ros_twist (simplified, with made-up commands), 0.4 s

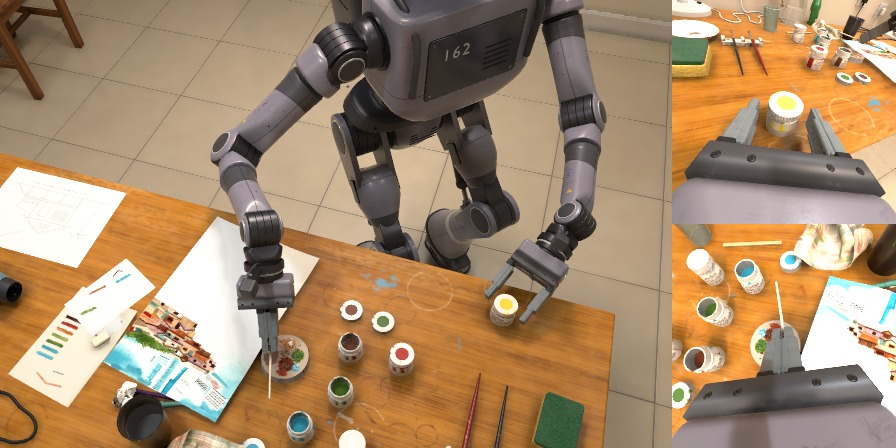R 440 -591 65, 60 -27 -75, -41 -91 1, 4. L 556 -160 34, 31 -89 -34, -94 -33 1, 67. Camera 936 -654 1055, -55 23 -80, 43 90 -4

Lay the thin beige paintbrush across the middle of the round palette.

right_twist: {linear: {x: 0.016, y: 0.034, z: -0.034}, angular: {x: -0.01, y: 0.00, z: -0.06}}
right_gripper: {position: 0.000}
left_twist: {linear: {x: 0.004, y: -0.006, z: -0.008}, angular: {x: 0.00, y: 0.00, z: 0.00}}
left_gripper: {position: 0.064}
